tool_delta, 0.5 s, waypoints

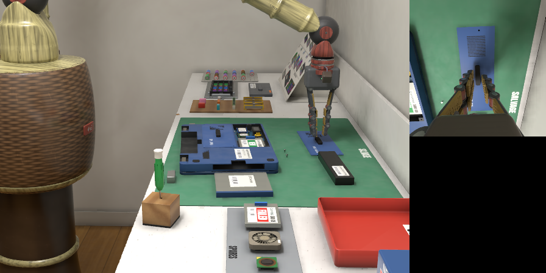R 325 466 1665, 0 100 0, 100 0 2, 19. Base. Camera 511, 0 28 96, 100 1 0

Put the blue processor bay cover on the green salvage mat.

R499424460500500500509 B500500500
